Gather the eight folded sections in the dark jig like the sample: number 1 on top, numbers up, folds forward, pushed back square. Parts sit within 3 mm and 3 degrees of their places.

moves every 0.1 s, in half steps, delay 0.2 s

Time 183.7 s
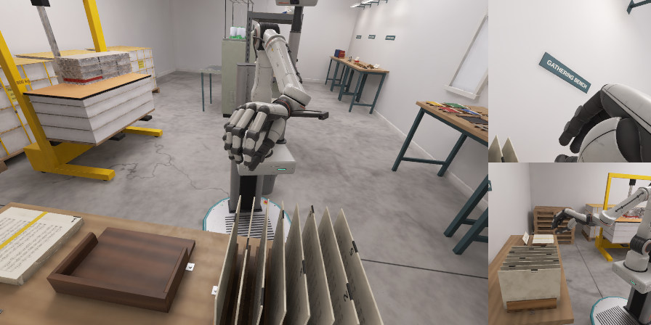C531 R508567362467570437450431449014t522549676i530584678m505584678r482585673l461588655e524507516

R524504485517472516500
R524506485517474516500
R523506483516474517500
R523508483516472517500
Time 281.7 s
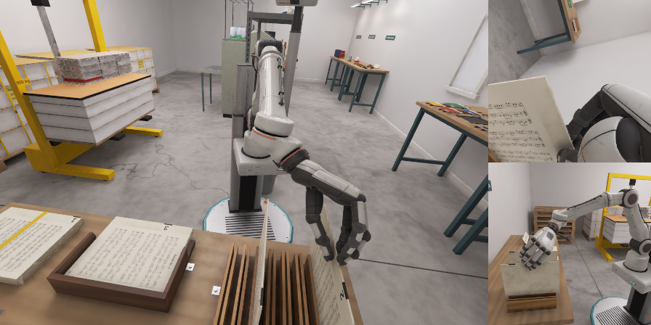C531 R553595324500576435598488486000t522558676i531576678m506578678r482573673l460575655e523520465

R500388500r501496498
R498388501
R498384501
R498386501
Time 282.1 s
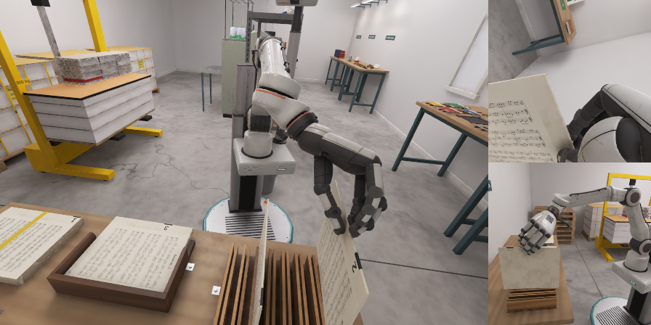C531 R553573324500576435598488486000t521558676i530577678m505578677r482571673l460575655e523518469

R498388501
R495394503500498500500
R487404509499496503500
R465436523499490507500
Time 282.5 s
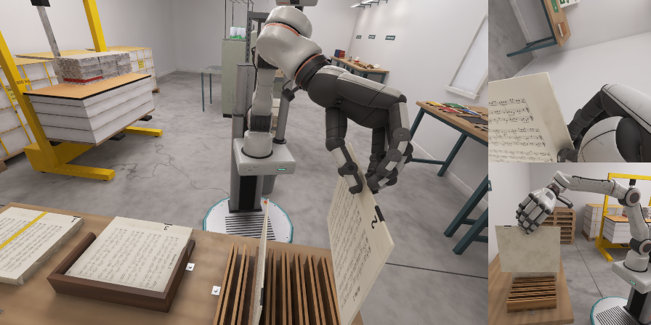C531 R553549324500576435598488487000t522558676i530577678m505577677r483570672l460575655e523518467

R441462538499484512500
R419486547500478518500
R408498557500472522500
R403504560500470522500t503529488i499480492
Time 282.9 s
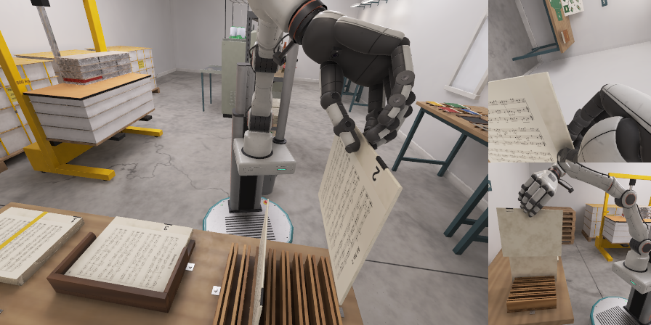C531 R545534328501576435600494494000t522558676i530577678m505577677r483570672l460575655e520520464

R404504562500472522500
R404506562499472523500
R404506562497472524500
R402506563496472522500
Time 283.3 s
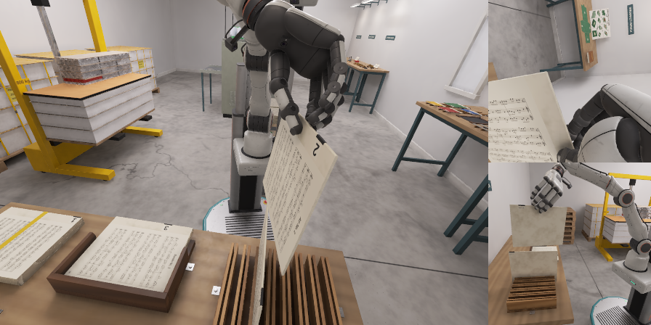C531 R525534341502575434598511515000t522558676i531577678m505577677r483570672l460575655e514520466

R403506565496472522500
R406510563494472523500
R406516563492472524500
R410524561492472523500
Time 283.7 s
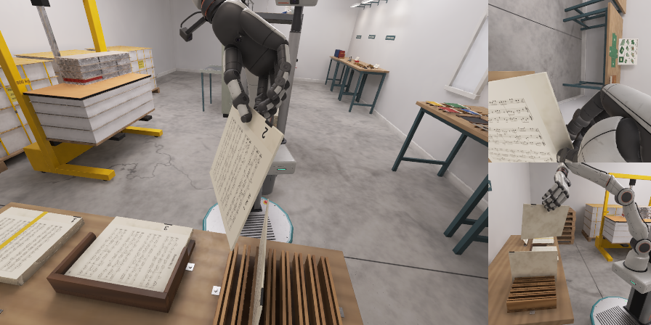C531 R504535354503572430589529534000t522558676i531577678m505577677r483570672l460575655e508518471

R415532558491470521500
R419542556489470522500
R421550553487470523500
R427558550486470521500
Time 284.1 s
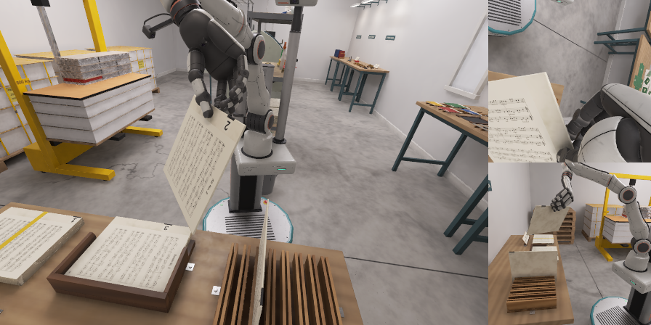C531 R484539366508567426574546549000t522558676i531577678m505577677r483570672l460575655e505515478

R430566548485472519500i497479491m501492497
R436574545482472518500
R441580542482472516500
R442586540482472516500
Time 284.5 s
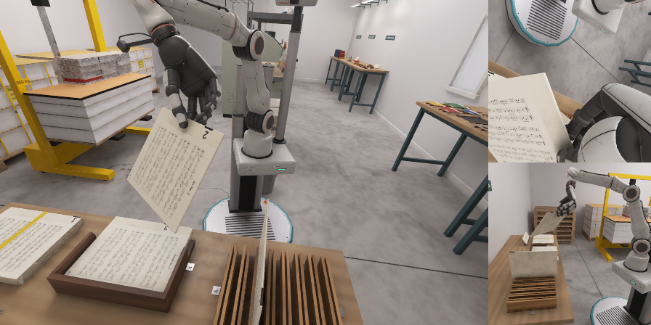C531 R467551376516559421554562557000t522558676i531577678m505577677r483570672l460575655e505513486

R444590539481472515500
R445592538481472515500
R445592538478472514500
R443592537477472512500
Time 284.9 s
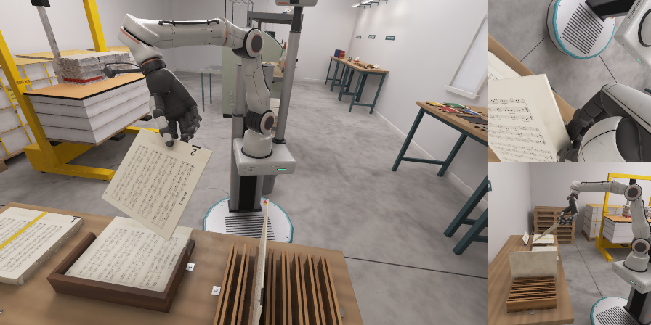C531 R454569384528549417533576556000t522558676i531577678m506576678r483569671l460575655e503512491

R443590537476474510500
R447588532478476509500
R452580530479478507500
R466558522485484506500
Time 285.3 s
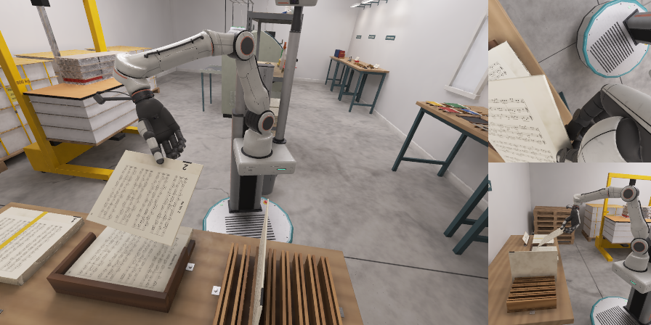C531 R442589391544537418515587547000t523558676i531577678m506576677r483569671l460575655e495514490

R480536513491492505500
R492514506495496503500
hold
hold
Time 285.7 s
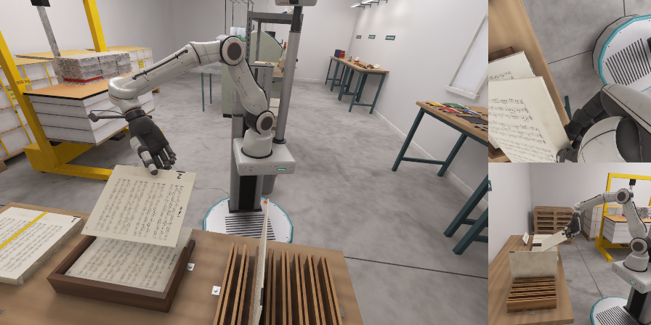C531 R434602396554529421506593537000t523557676i531577678m506576677r483569671l460575655e486519488

R504498500501502502500
hold
hold
hold
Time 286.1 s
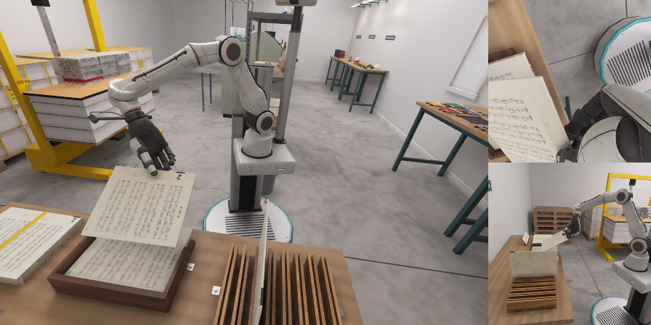C531 R434603396554529421505593537000t523557676i531577678m506576677r483569671l460575655e485519488

hold
hold
R504498500
Rt501530487m501494496r500499500
hold
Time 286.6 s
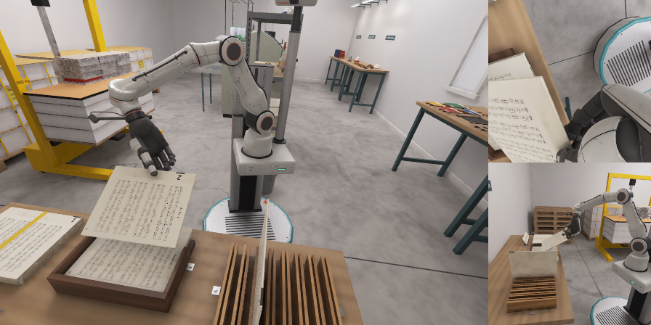C531 R434603396554529421505593537000t523557676i531577678m506576677r483569671l460575655e485519488

hold
R500506496i497478490m500493497r500501500
R498518488498500501500
R496538475499500503500
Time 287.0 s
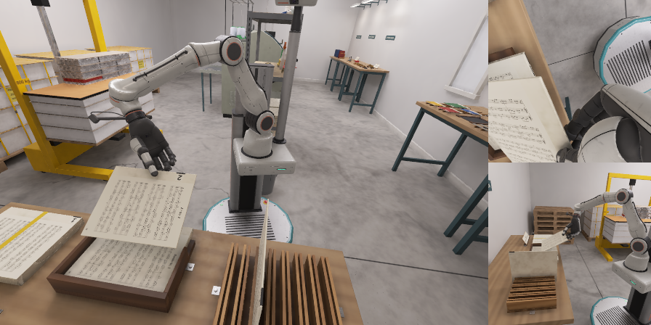C531 R434603396554529421505593537000t523558676i531577678m506576677r483568671l460575655e486519488

R495556469
R499572480496500502500
R501582497492502502500
R504590512487502505500
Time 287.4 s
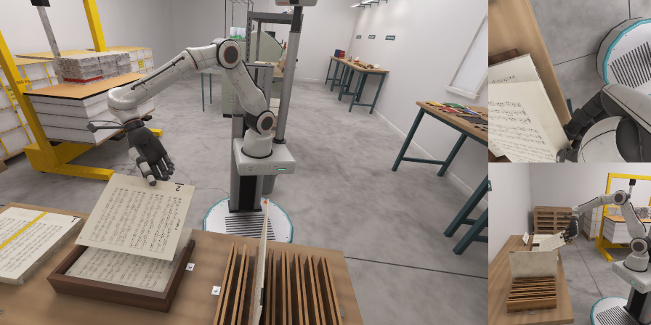C531 R433611391554530421504593538000t523557676i533576678m506577677r483569671l460575655e482523484

R504592516482502505500
R505584513483502502500
R504570507486502503500
R502546504
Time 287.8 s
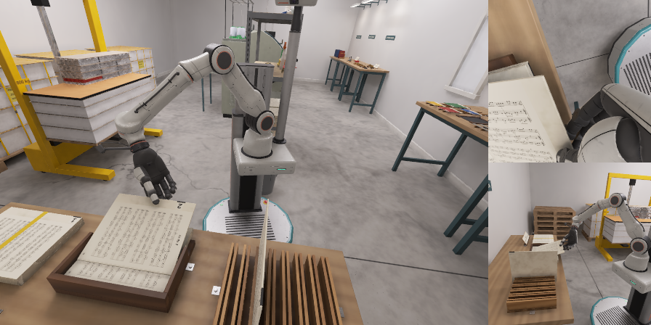C531 R433630391554523419502596529000t522557676i533576678m506577678r483569671l460575655e476527482

R501528502499502503500
hold
R503502501t502529488m501489495r500499500
hold
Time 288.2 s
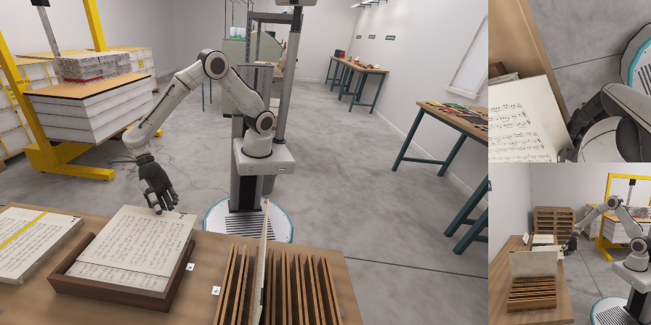C531 R433642392553517417501598521000t522558676i533575678m506579678r483569671l460575655e471531481

hold
Rt502522491i496484493m500492496
R501500502t500507498i498495498m500497499
Rt500499500i500501500m500501500r500501500l500501500
R503500501t500499500i501501500m500501500r500502500l500502500
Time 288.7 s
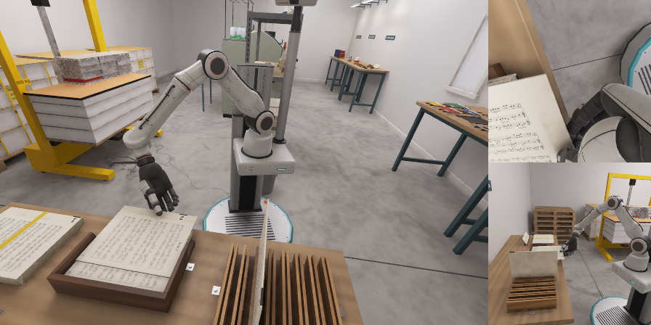C531 R433642392553518417501598522000t522558676i533575678m506579678r483568671l460575655e471531481

R503500501t500498500i501501500m500501500r500503500l500503500
R503500501502502499500t500498500i501502500m500502500r500504500l500503500
R502500508503504496500t500495500i500507500m500505500r500508501l500507500
R505498518505506493500t500494500i499506500m500504499r500511501l500509500
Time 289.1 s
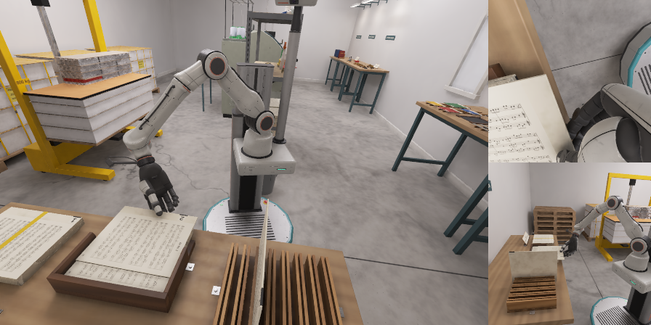C531 R433643392553518417501598522002t521555676i533577678m506581679r483570671l460577655e471532481

R507496530510512488500i498504500m500501499r499511501l500508500
R509494538514516484500i498501500
R509486529517520480500i498500500
R507476514517522480500r500502500
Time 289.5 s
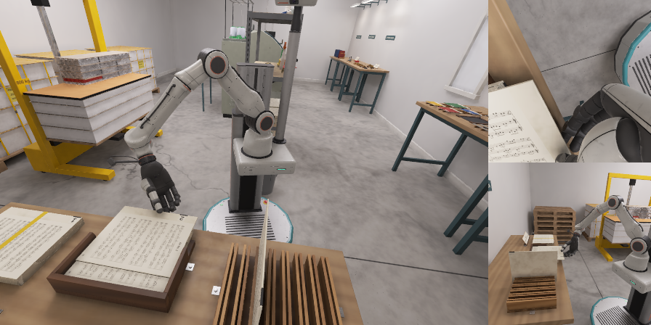C531 R433643395549519415508596526013t521550676i532583678m506585678r483581672l460586655e472530483

R506474503516520478500
R504476495516520478500
R501486477516520478500
R498494458516520478500
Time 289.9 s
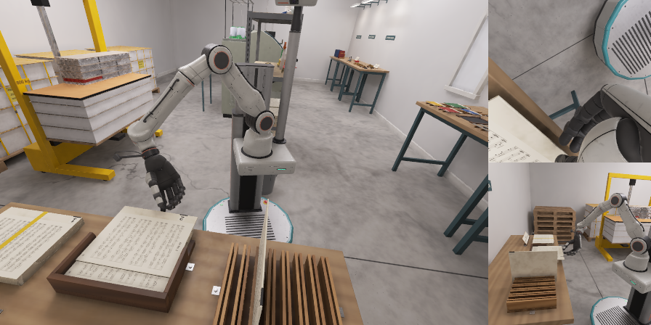C531 R434639399537523410528589535014t521549676i530584678m506584678r482585672l460587655e475527485

R496498450514518479500
R495498453513516482500
R497498461509512486500
R498498470503508494500
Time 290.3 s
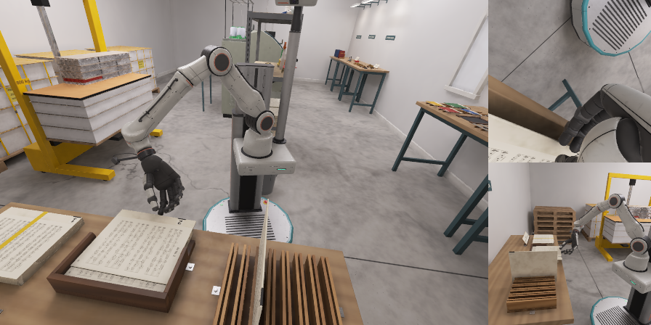C531 R433637392527529408548578539014t521549676i530584678m506584678r482585672l460587655e475529481

R498498483501504497500
Ri500501499
hold
hold
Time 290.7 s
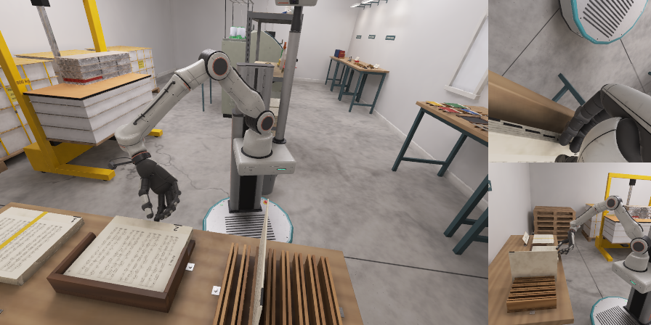C531 R432638385523533408556572540014t521549676i530584678m506584678r482585672l460587655e473531478

R504488507500502500500i499499500
R507476517503506496500
R517462520507510492500
R533452512512514489500i501499500
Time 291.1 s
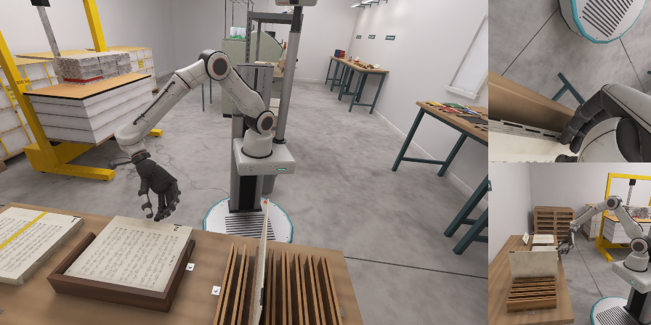C531 R432637385523533408557572540014t521549676i530585677m506584678r482585672l460587655e474531478

R554444487517520489500
R571442467520522487500
R579440456522522486500
R582438455521524484500
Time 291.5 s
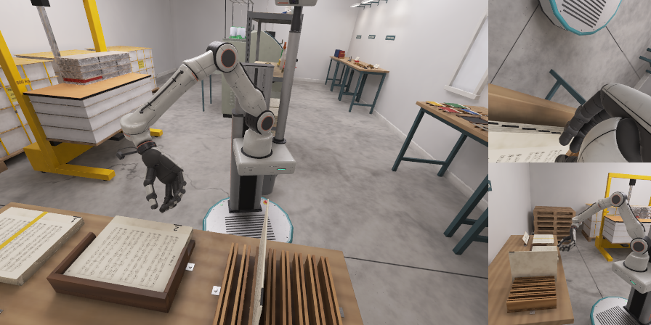C531 R438627387514539409566564538014t521549676i530584678m506584678r482585672l460587655e482523482

R582436455518524484500
R580438454518522482500
R580438454517522480500
R580436454516522478500
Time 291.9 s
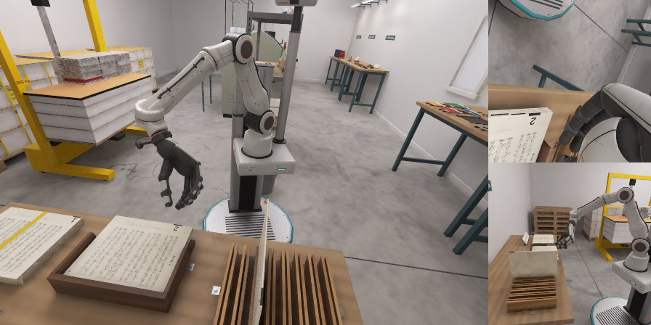C531 R456615377502553415580550533014t521549676i530583678m506584678r482585672l460587655e496516484

R580436454514522479500
R579438452513520477500
R580440451512520476500
R580442451509522475500
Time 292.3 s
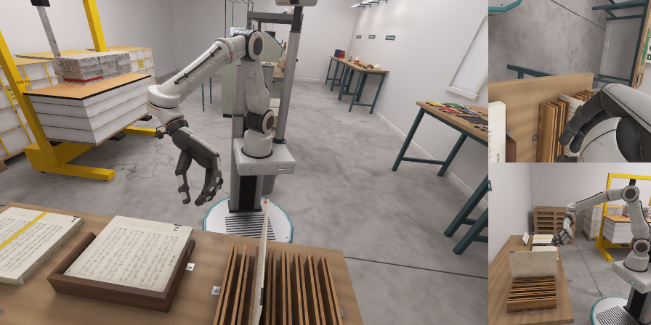C531 R473602367496564423591533523014t521549676i530583678m506584678r482585672l460587655e505513484

R580450451508522476500
R584458449508522476500
R588470449507520474500
R588480447504520473500
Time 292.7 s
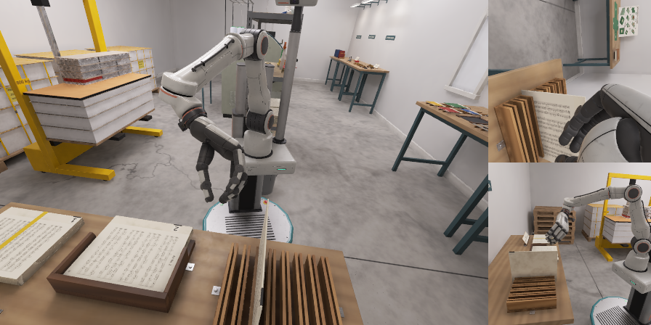C531 R491590357495572430599515508014t521549676i530583678m506584678r482585672l460587655e509513483

R582492450501518477500
R576498456500516479500
R556502468499512485500
R534502482497506490500
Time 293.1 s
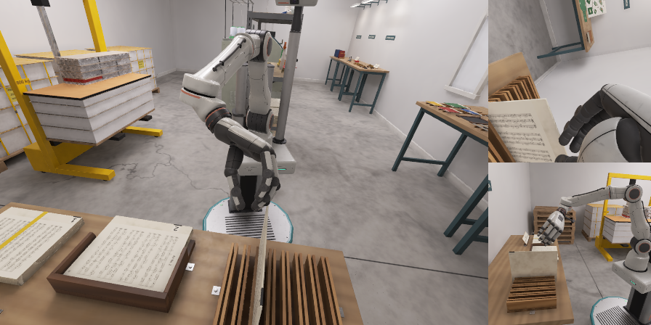C531 R510586345498576435600496493014t521549676i530583678m506584678r482585672l460587655e513513480

R514502493497502495500
hold
hold
R499498503
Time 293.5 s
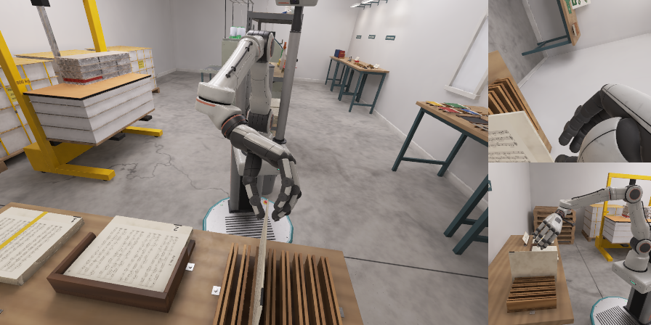C531 R519586340500577436598488487014t521549676i530583678m506584678r482585672l460587655e514514478

hold
hold
R497498504
hold
hold
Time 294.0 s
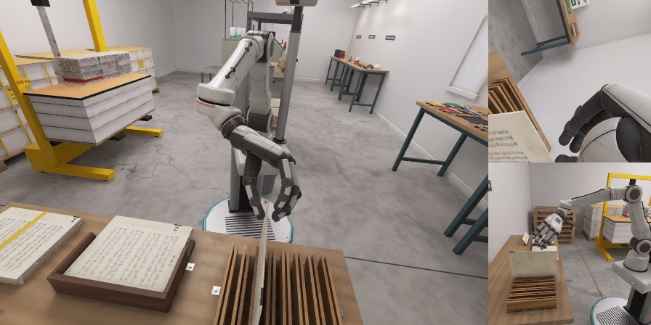C531 R519586340501576435598488487014t521549676i530583678m506584678r482585672l460587655e514514478

hold
R497510490
R494522476
R493536465
R493540461
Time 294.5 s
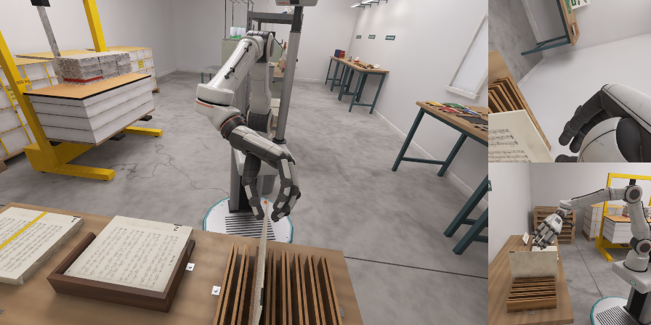C531 R519587340501576435598488487014t521549676i530583678m506584678r482585672l460587655e514514477

R493538465
R494528476
R497512490
hold
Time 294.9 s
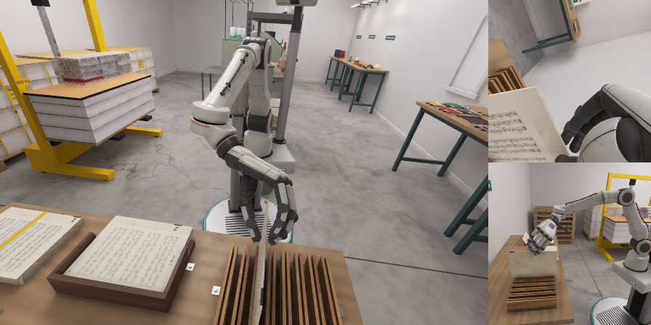C531 R517596331501577436598488487014t521549676i530583678m506584678r482585672l460587655e511519468

hold
hold
R500500500t500502500i500499500m500498500r500498500l501498500
Rt500504500i500497500m500496500r500496500l501496500
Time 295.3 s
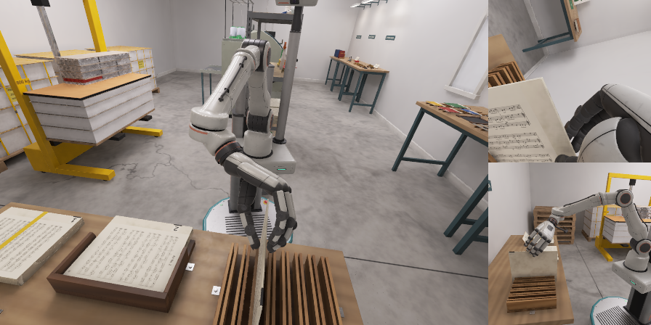C531 R517597330501576435598488487014t521549676i530583678m506584678r482585672l460587655e511520466

R500500500m500496500
Rt500504500i500496500m500495500r500496500l500496500
R499498498t500503500i500496500m500495500r500496500l500496500
R499498498t500503500m500495500r500496500l500496500
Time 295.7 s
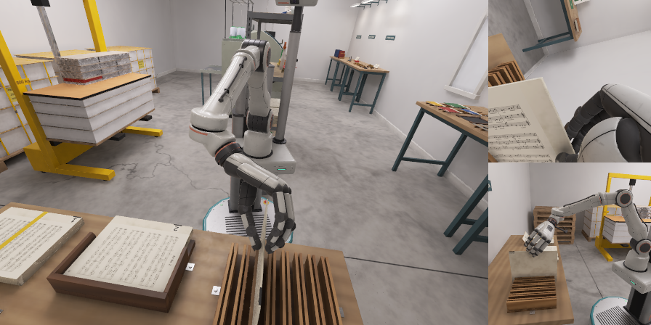C531 R517598329501576435598488487007t521552676i530581678m506580678r482581672l461583655e511520466

Rt500499500i500496500m499500500r500496500l500496500
Ri500496500r500496500l500496500
R500486500i500496500
R498468501t501512496i499496498m501495498r500496500l500497500
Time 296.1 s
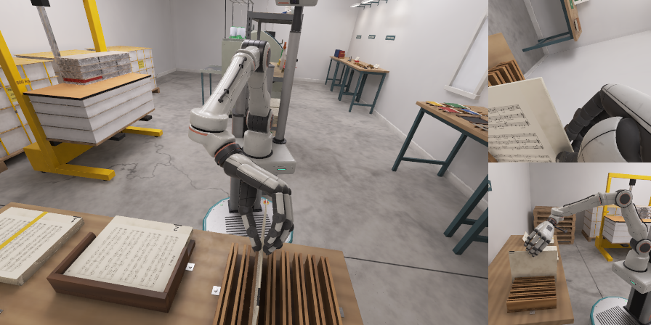C531 R517598329501576435598488487003t521553677i530576678m506578678r482577672l461579655e511521466

R499438503t502525491i499491495m501492497
R499416503t503534486i498486493m501490496
R495406507498498501500t503529488i498483493
R487416514500494504500
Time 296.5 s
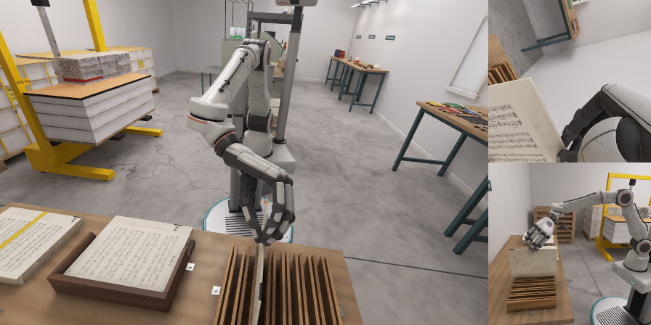C531 R516589329501576435598488487000t522557675i530576677m506575677r482572672l461575655e511520467

R470446525501488511500i499481492
R454478538501482515500m500493497r500499500l500499500
R440502550500476518500t503526489i499480491
R433510558499472523500
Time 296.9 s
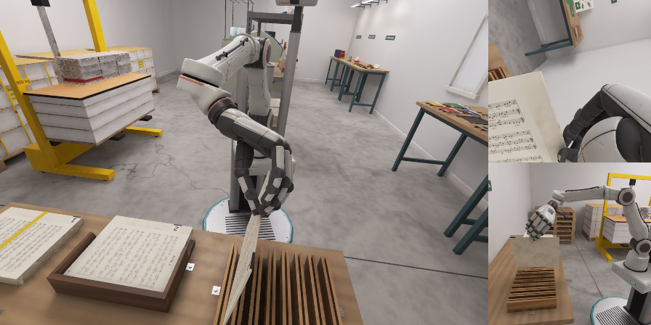C531 R512574333501576435600494493000t522559675i530577678m506574677r482572672l461575655e511518470

R430512560500470525500
R431512561499470523500
R429514562497472524500
R431514561495472525500
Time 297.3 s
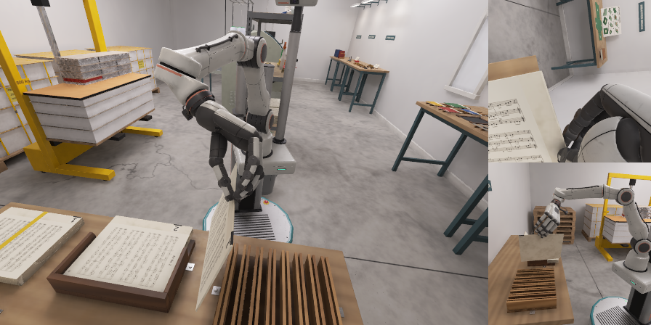C531 R497576344502575434598511514000t522559675i529577678m505573677r482571672l461574655e507518472

R431514561495470525500
R431516561494470523500
R431516561493472522500
R429514562492472523500
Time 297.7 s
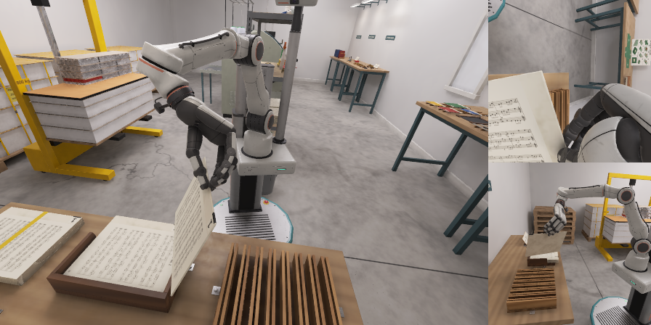C531 R482579357503572431589529534000t522559675i529577678m505573677r482571672l461574655e504517476

R431516561490472523500
R436518559489472522500t502526489i499479491
R438518555487472523500
R441518551486472521500
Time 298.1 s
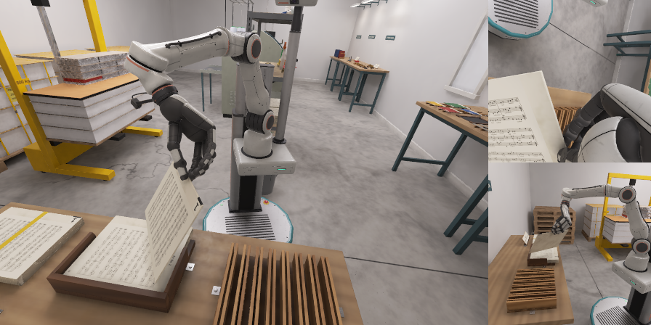C531 R467583370507567426574546549000t522559675i529577678m505573677r482571672l461574655e502515480

R446520548485472519500
R448522548483470520500
R454522542482472518500
R457524538482472516500
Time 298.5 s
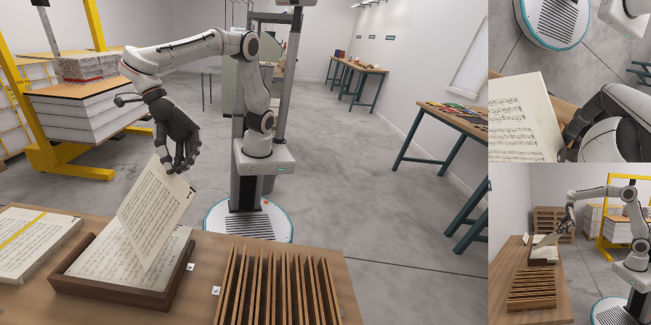C531 R454587380515559421555562557000t522559675i531577678m505573677r482571672l461574655e500514485

R460524532481472515500t500526489
R466526529481474515500
R469528527478474514500
R470528525478474514500
